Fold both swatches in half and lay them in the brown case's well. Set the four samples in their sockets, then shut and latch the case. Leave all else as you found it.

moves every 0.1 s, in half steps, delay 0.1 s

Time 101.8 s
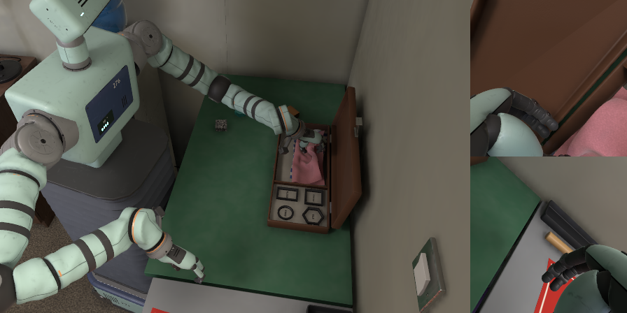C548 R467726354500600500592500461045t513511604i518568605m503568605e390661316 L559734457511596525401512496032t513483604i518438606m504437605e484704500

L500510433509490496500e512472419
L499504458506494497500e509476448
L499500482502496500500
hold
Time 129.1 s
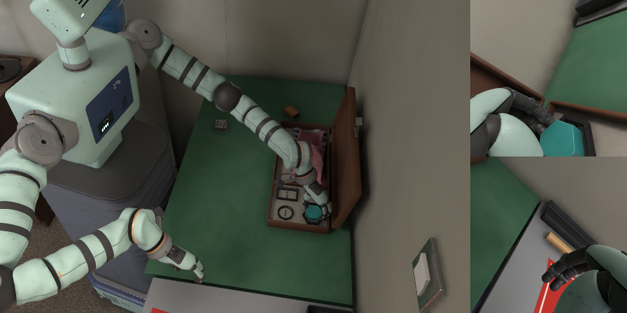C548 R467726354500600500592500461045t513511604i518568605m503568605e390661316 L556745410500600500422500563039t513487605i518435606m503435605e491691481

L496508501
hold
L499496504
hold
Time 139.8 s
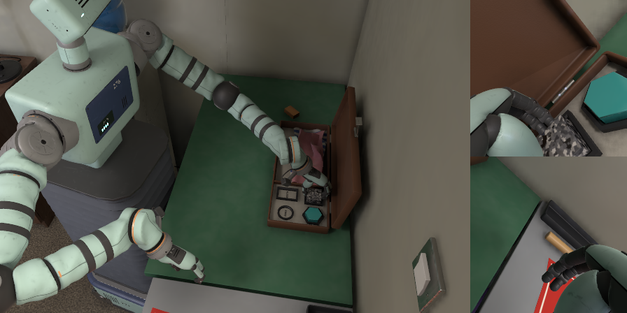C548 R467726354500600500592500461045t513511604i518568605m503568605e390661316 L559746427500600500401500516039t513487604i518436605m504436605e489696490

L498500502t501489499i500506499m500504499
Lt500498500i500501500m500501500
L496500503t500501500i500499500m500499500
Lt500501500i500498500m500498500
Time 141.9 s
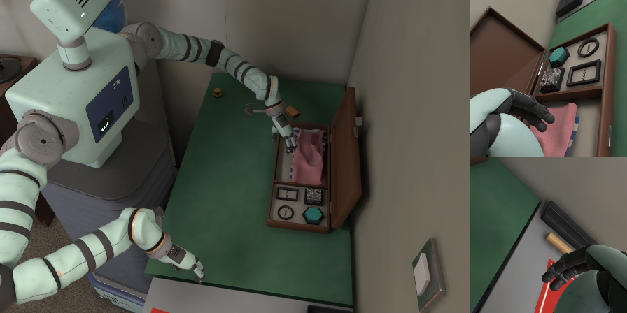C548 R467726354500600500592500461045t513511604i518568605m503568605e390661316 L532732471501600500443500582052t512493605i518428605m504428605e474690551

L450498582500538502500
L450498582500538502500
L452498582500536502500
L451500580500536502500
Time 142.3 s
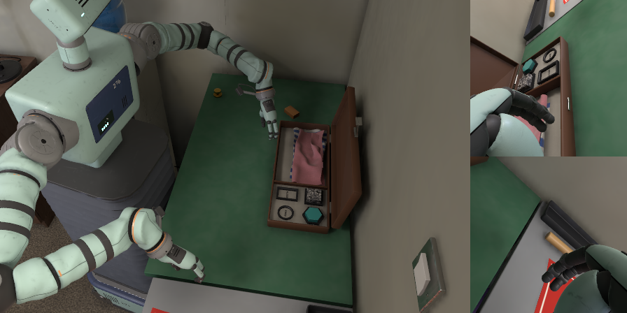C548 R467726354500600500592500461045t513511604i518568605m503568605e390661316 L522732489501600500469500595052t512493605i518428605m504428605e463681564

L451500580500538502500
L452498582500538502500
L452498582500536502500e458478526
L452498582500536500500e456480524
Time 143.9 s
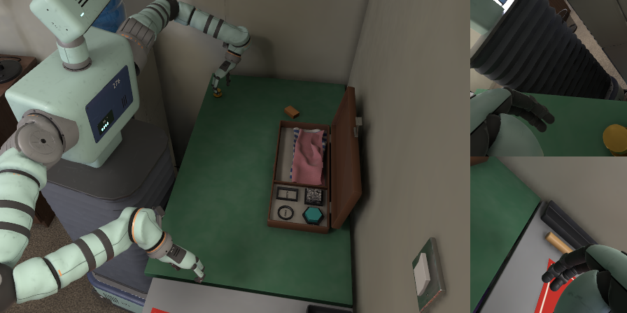C548 R467726354500600500592500461045t513511604i518568605m503568605e391661316 L481740557500600499572500570052t512493605i518428605m504428605e434668579

L474512539502518500500
L485504521
L493500505500502502500
hold
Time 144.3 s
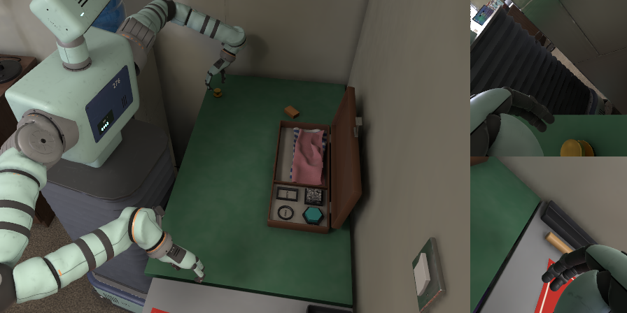C548 R467726354500600500592500461045t513511604i518568605m503568605e391661316 L477743564500600500579500561052t512493605i518428605m504428605e432668579

hold
L498496500
hold
L500502500502502498500t500499500i500501500
L506510499t500494500i500504500m500502500
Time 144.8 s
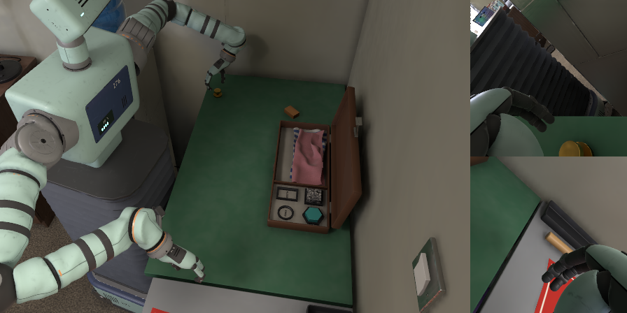C548 R467726354500600500592500461045t513511604i518568605m503568605e391661316 L477743565500600500579500561052t512493605i518428605m504428605e432669579

L506514499t500498500i500503500
L502514500t500496500i500503500
L498510498t501490499i500507500m500504500
Lt501500500i499500500m500501500
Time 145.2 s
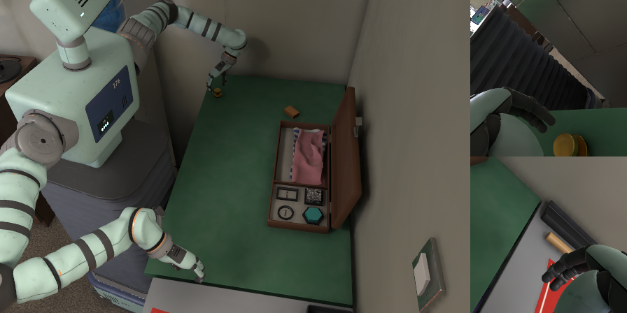C548 R467726354500600500592500461045t513511604i518568605m503568605e391661316 L478746564500600500580500560046t513489605i518432605m504430605e434672578

L498498500t500502500i500498500
hold
hold
L498508498t500495500i500505500m500505500
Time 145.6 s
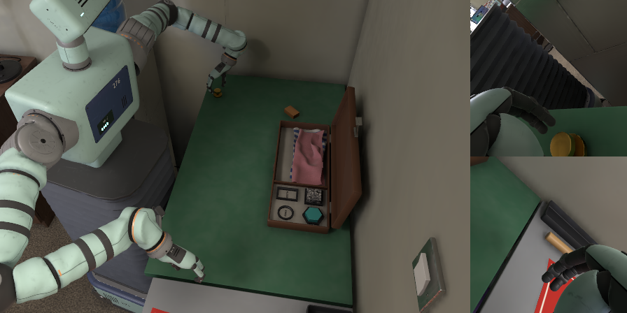C548 R467726354500600500592500461045t513511604i518568605m503568605e391661316 L478747564500600500580499560045t513489604i518432605m504431605e434672578

L498518498500500502500
L498512498i500505500m500505500
Lt500496500i500505500m500505500
Lt500496500i500505500m500505500
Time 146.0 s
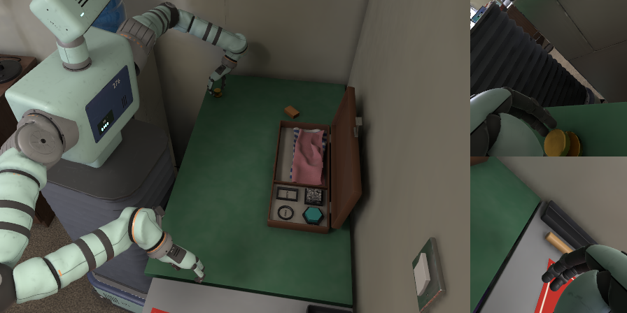C548 R467726354500600500592500461045t513511604i518568605m503568605e391661316 L478750564499600500580500560035t513484605i518437605m504436605e434674577

Li500505500m500505500
Lt500496500i500505500m500505500
L498498500t499496500i500505500m500505500
Lt499496500i500501500m500505500
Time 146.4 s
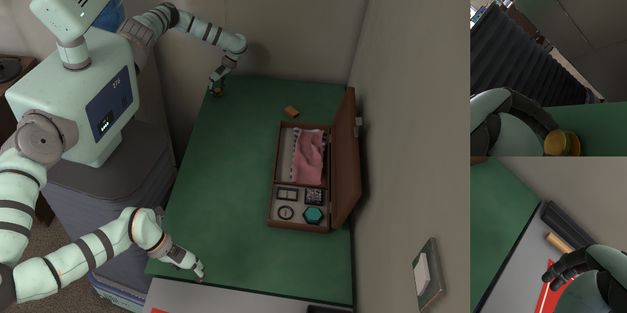C548 R467726354500600500592500461045t513511604i518568605m503568605e391661316 L478750564500600500580500560025t513480605i518443605m504442605e434674577

Lt500499500i500501500m499500500
Lt501493498i500504499m500501499
Lt501487497i500508498m500503499
Lt501485496i499509497m500505498
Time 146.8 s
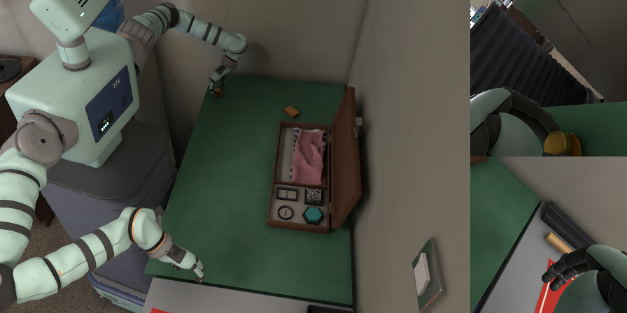C548 R467726354500600500592500461045t513511604i518568605m503568605e391661316 L478750564499600500580500560023t513479604i518444605m503443605e434674577

L498494498i499510497m500506498
L499476496t501485496
L501452492500498500500
L505428481500492500500i500510497
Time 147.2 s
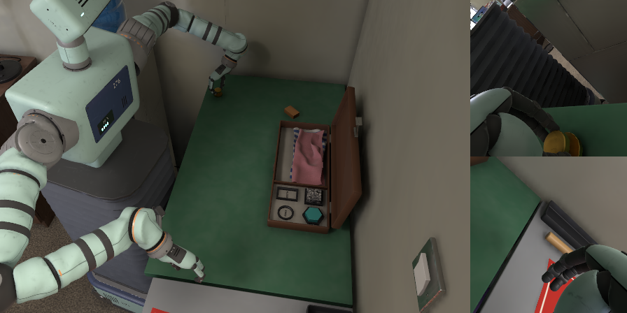C548 R467726354500600500592500461045t513511604i518568605m503568605e391661316 L478746564500600500580500560021t513478604i518444605m503444605e434670578

L510414466500486500500t502484495i500511497
L520430440500484500500m501506498
L529456414500484500500
L535478402498484500500
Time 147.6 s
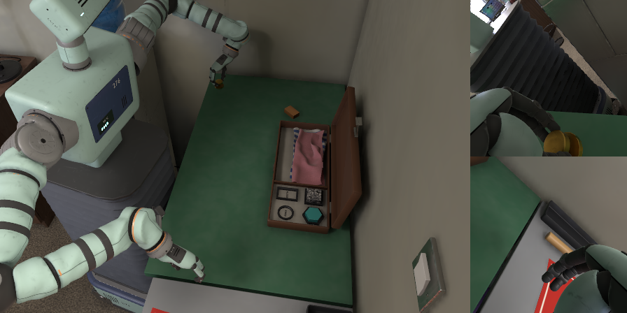C548 R467726354500600500592500461045t513511604i518568605m503568605e391661316 L482732553500600501573499568021t513478604i518445605m503444605e437660579

L537492400498484500500
L537496398498484498500
L536496396498484498500
L536496396498484498500
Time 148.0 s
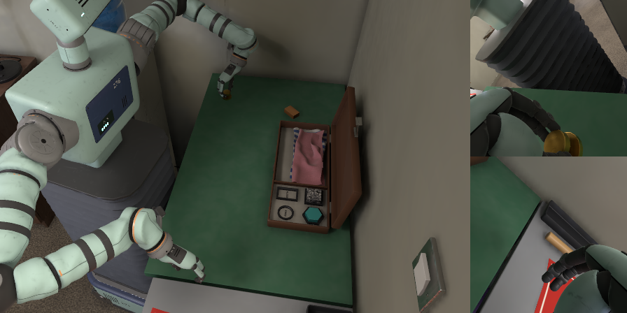C548 R467726354500600500592500461045t513511604i518568605m503568605e391661316 L490730531499600501565500576021t513478604i519445605m504444605e448664576

L538496396498484498500
L536496396498484498500
L536496396500484498500
L538496396500484498500
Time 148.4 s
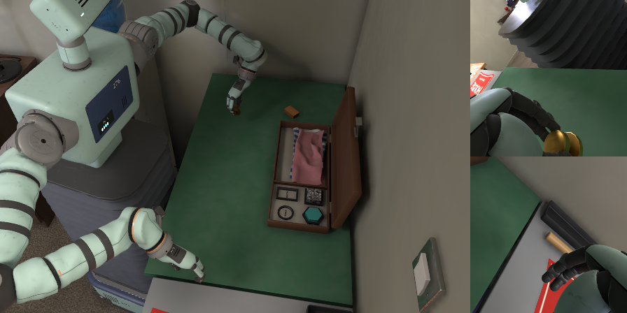C548 R467726354500600500592500461045t513511604i518568605m503568605e391661316 L498730509499600501555500583021t513478604i519445605m504444605e460673569

L538496396498484498500
L536496396498484498500e555552442
L536496396498484498500
L538496394498484498500
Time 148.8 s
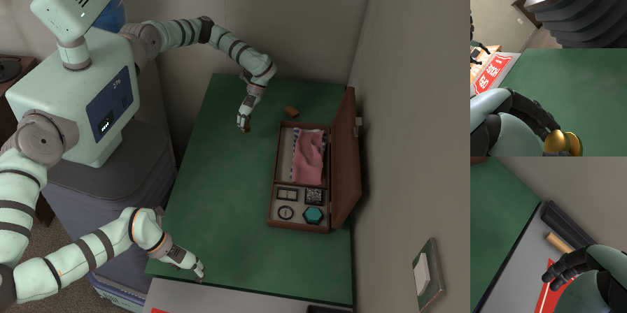C548 R467726354500600500592500461045t513511604i518568605m503568605e391661316 L507730486499600501545500589021t513478604i519445605m504444605e473683556

L538494394500484498500
L536496396500484498500
L536496396498484498500
L536496396498484498500
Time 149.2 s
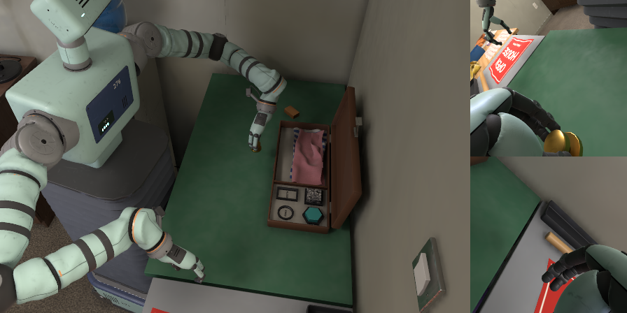C548 R467726354500600500592500461045t513511604i518568605m503568605e391661316 L516730463499600501534500594021t513478604i519445605m504444605e484689539

L536496396500484498500
L536496396500486498500
L536496396499486496500
L536500396499484496500
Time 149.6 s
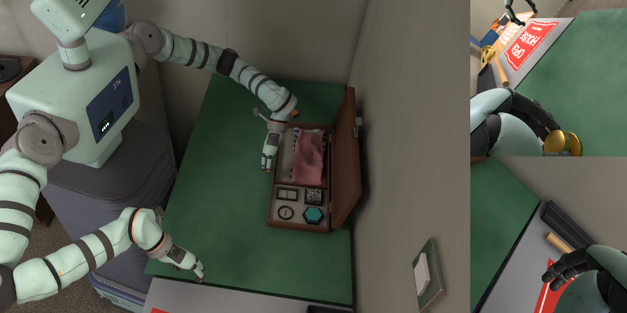C548 R467726354500600500592500461045t513511604i518568605m503568605e390661316 L524730440498600500523500597021t513478604i519445605m504444605e492691519

L535506400500484498500
L529518414500486498500
L524528429499488496500
L517532448499490496500
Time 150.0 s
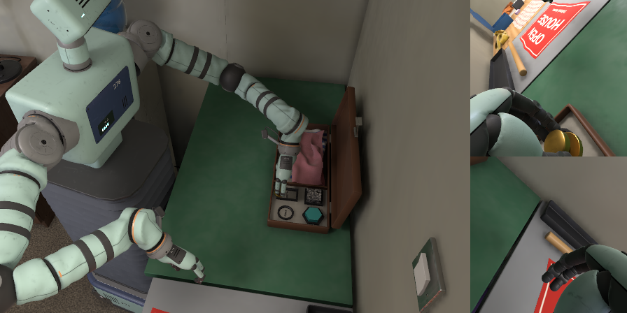C548 R467726354500600500592500461045t513511604i518568605m503568605e390661316 L531734420498600501512500599021t513478604i519445605m504444605e494691499

L512528463500492498500
L505516481
hold
hold
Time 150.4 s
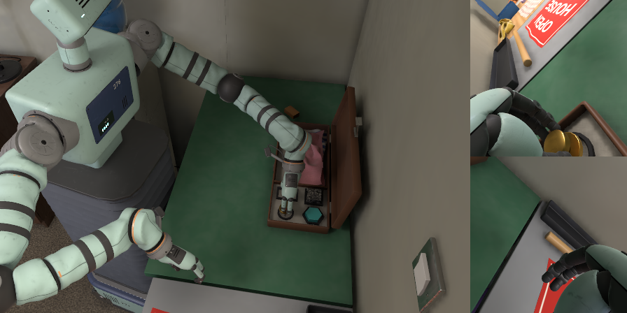C548 R467726354500600500592500461045t513511604i518568605m503568605e390661316 L534740413499600501508499600021t513478604i519445605m504444605e493691493

hold
L500498502500500498500
L502502502
L503506504498500498500
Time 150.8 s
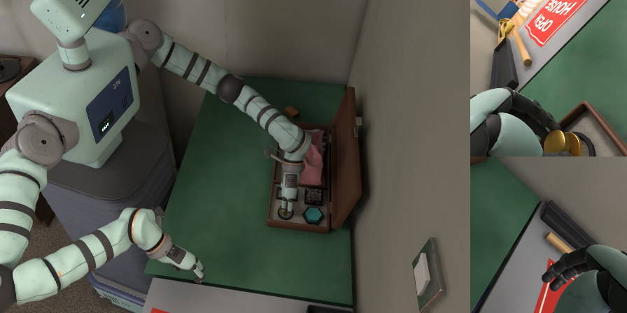C548 R467726354500600500592500461045t513511604i518568605m503568605e390661316 L534740413500600501508499600021t513478604i519445605m504444605e493691493

L501506504
L501506504500498498500
L500508502
L498508502
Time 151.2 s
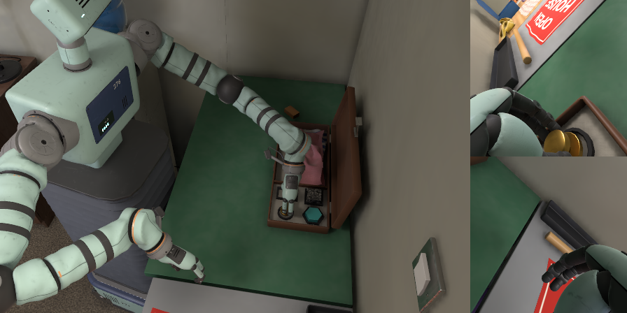C548 R467726354500600500592500461045t513511604i518568605m503568605e390661316 L535742413501600500507500600021t513478604i519445605m504444605e493692492

L498508502
L498508502
hold
L500498502
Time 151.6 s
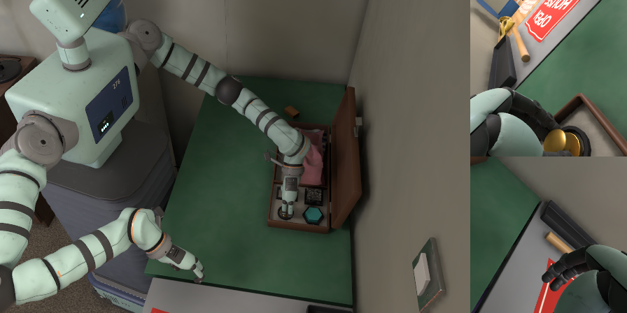C548 R466726354500600500592500461045t513511604i518568605m503568605e390661316 L535744413501600500507500600021t514478604i519444605m504445605e492693492

hold
hold
hold
hold
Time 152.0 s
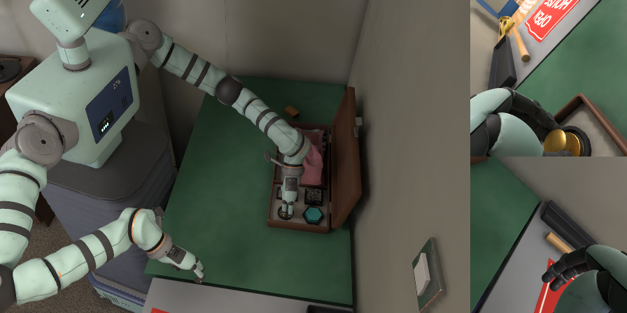C548 R467726354500600500592500461045t513511604i518568605m503568605e390661316 L535744413501600500507500600021t514478604i519445605m504445605e492693492

hold
hold
L501502504
L498506502500500502500
L498508502
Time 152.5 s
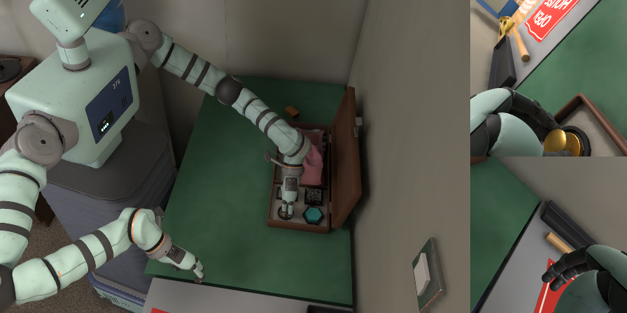C548 R466726354500600500592500461045t513511604i518568605m503568605e390661316 L534744413501600500507500600021t515478604i519445605m504445605e492693492

hold
L500498502
hold
hold
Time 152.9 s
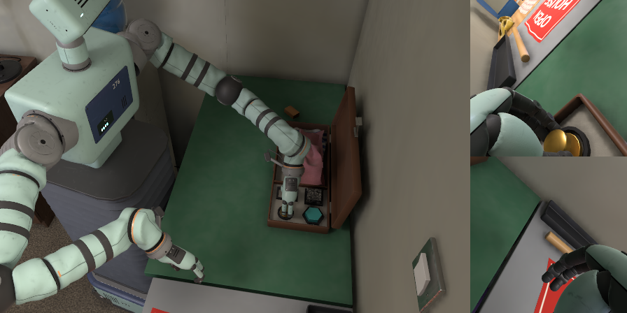C548 R467726354500600500592500461045t513511604i518568605m503568605e391661316 L535744413500600500507500600021t515479604i519445605m504445605e492693491

hold
Lt499484496i498511497
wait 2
L499502504
L499506504
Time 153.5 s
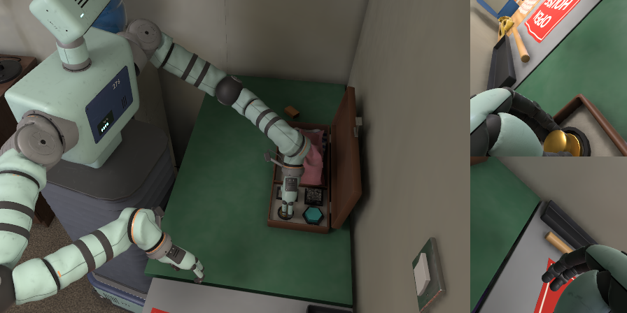C548 R467726354500600500592500461045t513511604i518568605m503568605e390661316 L534744413500600500507500600021t514479604i517445605m504445605e492693492

L499506504
hold
L499506504
hold
L500498502500500500500
hold
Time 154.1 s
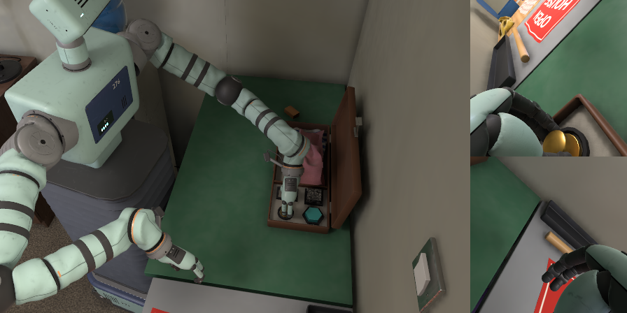C548 R467726354500600500592500461045t513511604i518568605m503568605e391661316 L534744413500600500507500600021t514479604i517445605m504445605e492693492

hold
hold
hold
L498496502
hold
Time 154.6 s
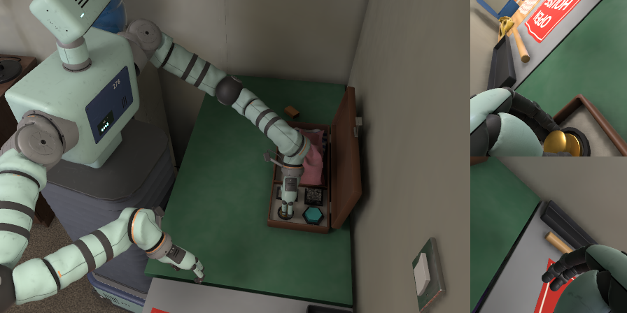C548 R467726354500600500592500461045t513511604i518568605m503568605e390661316 L534744413500600500507500600021t513479604i517445605m504445605e492693492

hold
hold
L498496502t499483496m501504499
hold
hold
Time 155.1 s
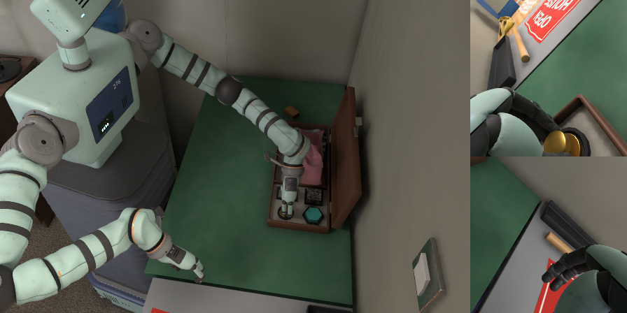C548 R467726354500600500592500461045t513511604i518568605m503568605e390661316 L534744413500600500507500600021t512479605i517445605m504445605e492693492

hold
L498502502t501487497i500508498
L499508504t501496499i500503499m500502499
Lt500501500i500499500m500499500
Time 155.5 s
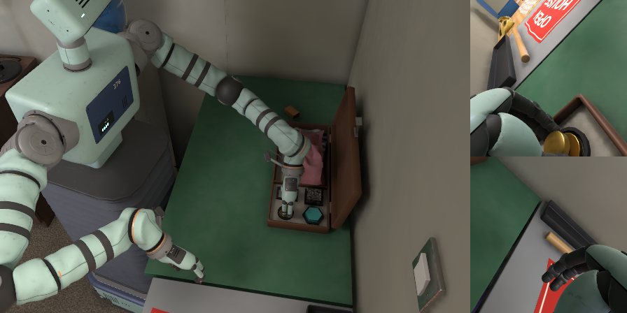C548 R467726354500600500592500461045t513511604i518568605m503568605e390661316 L534744413500600500507500600022t511479605i518445605m504444605e492693492

Lt500501500i499498500
L499504504t500502500i499498500m500498500
L499498504t500502500i500498500m500498500
L499476504t501505500i500494500m500494500
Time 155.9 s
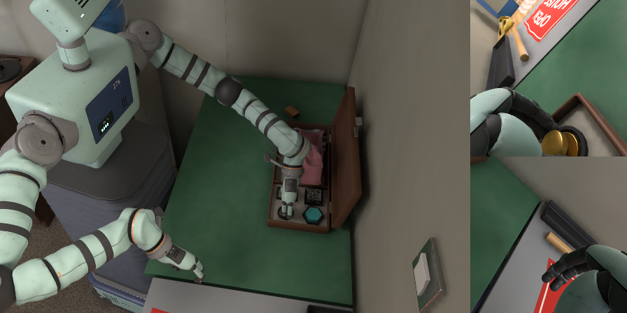C548 R467726354500600500592500461045t513511604i518568605m503568605e390661316 L534745413500600500507500600027t511481605i517442605m504442606e492693492

L498452511500498500500t501509500i500489500m500490500
L502442534500492500500t501513500i500485500m500486500
L509444561500486500500t501516500i500484500m500484500
L511464583498484500500t501514500i500486500m500486500
